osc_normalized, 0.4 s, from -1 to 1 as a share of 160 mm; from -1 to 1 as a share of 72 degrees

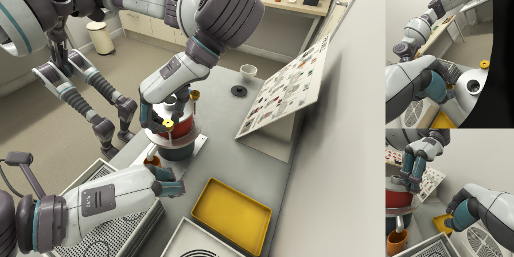R 857 -357 180, 15 46 -88, 69 58 42, 15, tips 21 40 153, 30 76 154, 6 75 154. L 783 -223 218, 0 -2 -100, 57 82 -1, 15, tips 24 -40 153, 34 -74 154, 8 -77 153. Base. Camera 978 -443 540, -31 55 -77, 86 50 1

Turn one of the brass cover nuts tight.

[0.000, 0.000, 0.000, 0.000, 0.000, 0.000, 0.75, 0.000, 0.000, 0.000, 0.000, 0.000, 0.000, 0.000, 0.000, 0.000, 0.000, 0.007, -0.001, 0.000, 0.001, -0.023, 1.00, -0.008, -0.001, 0.002, 0.000, 0.000, 0.000, 0.000, 0.000, 0.000, 0.000, 0.000, 0.000]
